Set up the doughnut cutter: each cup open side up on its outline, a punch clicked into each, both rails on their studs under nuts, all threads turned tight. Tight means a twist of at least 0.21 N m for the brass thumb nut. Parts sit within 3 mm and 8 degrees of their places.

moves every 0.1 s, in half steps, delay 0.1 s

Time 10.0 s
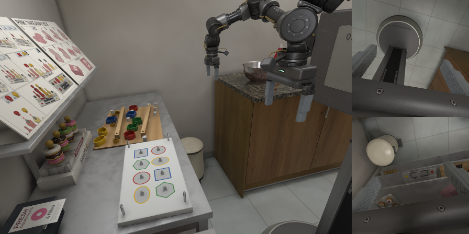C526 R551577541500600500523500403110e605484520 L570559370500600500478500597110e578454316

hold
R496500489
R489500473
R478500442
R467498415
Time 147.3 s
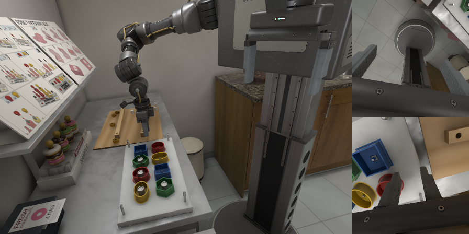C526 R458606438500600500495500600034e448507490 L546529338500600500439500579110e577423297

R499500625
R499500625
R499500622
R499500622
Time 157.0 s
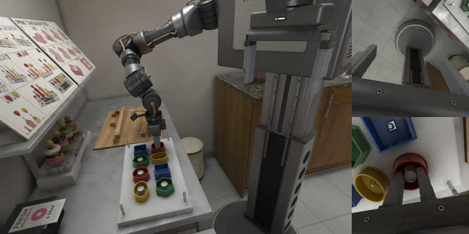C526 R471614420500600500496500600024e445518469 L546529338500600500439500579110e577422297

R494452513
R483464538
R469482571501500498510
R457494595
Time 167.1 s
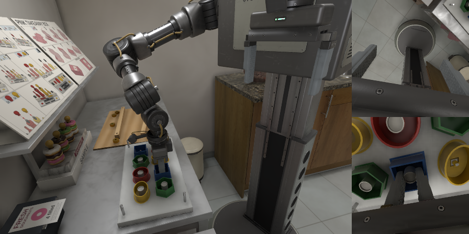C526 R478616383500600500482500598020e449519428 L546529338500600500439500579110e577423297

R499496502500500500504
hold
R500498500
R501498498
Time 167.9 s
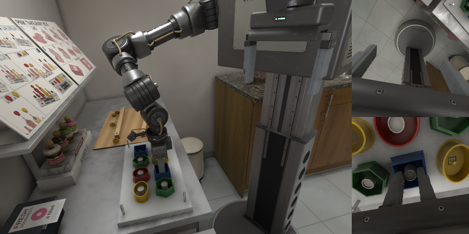C526 R477613383500600500482500598024e448517428 L546529338500600500439500579110e577422297

R492458528501506498500e484468526
R484474560501512498510e478474557
R476490594500518500500e475482592
R470496613500522500500
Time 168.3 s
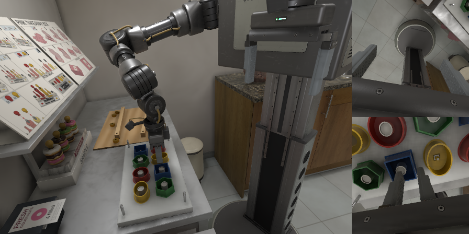C526 R476606390500600500487500599024e445512433 L546529338500600500439500579110e577423297

R468500625500524500500
R468500625500524500500
R471500625500524500500
R472500623500526500500
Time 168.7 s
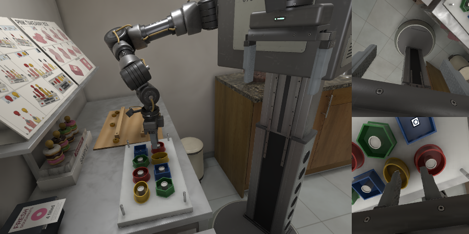C526 R469606413500600500503500600034e442510457 L546529338500600500439500579110e577423297

R474500624501526498500
R475500626500524500500
R478500625500524500500e543474635
R480500627500524500500e552470630
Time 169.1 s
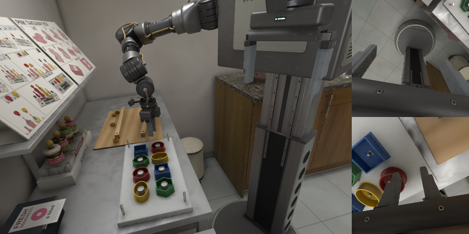C526 R464606437500600500519500598034e446507484 L546529338500600500439500579110e577423297

R481500625500524500500
R484500625500524500500
R485500626500524500500
R487500625500524500500
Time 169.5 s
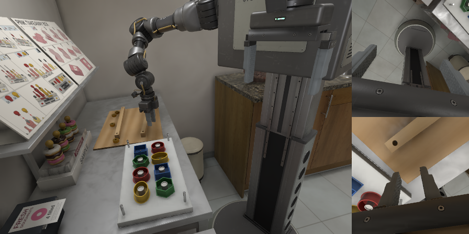C526 R461606461500600500535500594034e458502509 L546529338500600500439500579110e577423297

R488500629502524501500
R491500629502526501500
R494498628500526500500
R494498625500524500500
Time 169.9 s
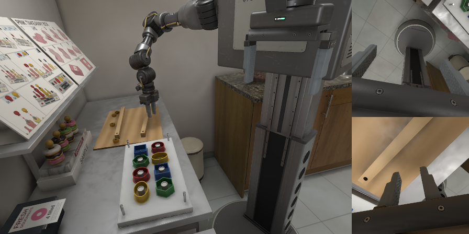C526 R459606485500600500550500587034e473495527 L546529338500600500439500579110e577423297

R494500628500524500500e567470551
R495500627500524500500e562476541
R495500627500524500500e555482534
R495498627500524500500e545482525
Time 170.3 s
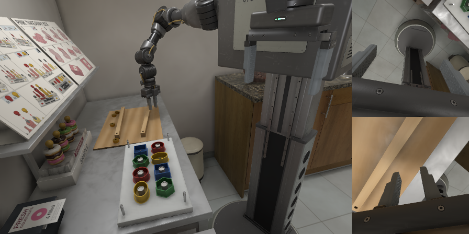C526 R458606510500600499563500578034e486490536 L546529338500600500439500579110e577423297

R494500628502524501500e534488518
R497500628502524501500e527492512
R494502625502524501500e516498509
R497504625500524500500e507502504
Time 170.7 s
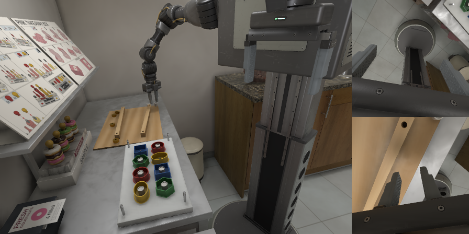C526 R456606534500600500575500567034e493487540 L546529338500600500439500579110e576422297

R495514611500522500500e491516495
R497528591501518498500
R495534559502512501500
R497532529502506501500e464516483
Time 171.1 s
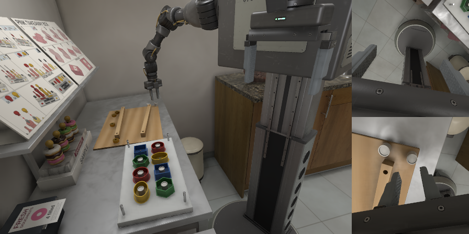C526 R456610554501600499583500556034e492489540 L546529338500600500439500579110e577423297

R501522508
hold
hold
hold
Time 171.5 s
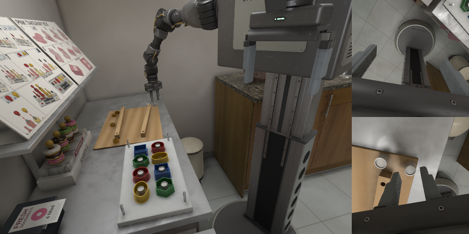C526 R455613556500600500584500554034e488491537 L545529338500600500439500579110e577422297

hold
R500514500
R498526499e466512482
R498534499
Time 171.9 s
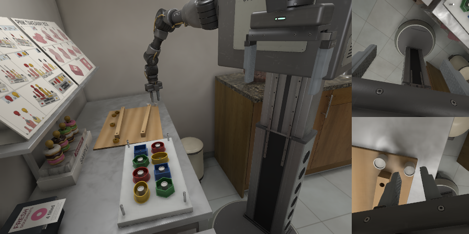C526 R456615557500600500584500554034e487492537 L546529338500600500439500579110e577422297

R501532498
hold
R501508498
hold
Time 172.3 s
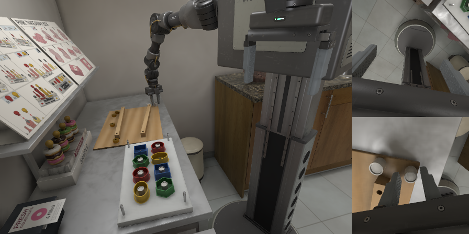C526 R455620556500600500584500554034e481495533 L545529338500600500439500579110e577422297

R501500498500500500466
hold
hold
hold
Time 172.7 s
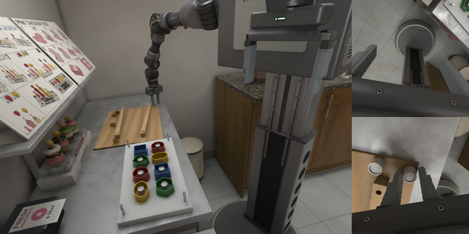C526 R456620556500600500584500554021e480495533 L546529338500600500439500579110e577422297

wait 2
R500498500
R500486500
R500472500e520478517
R503452500e529462519 Le499498502
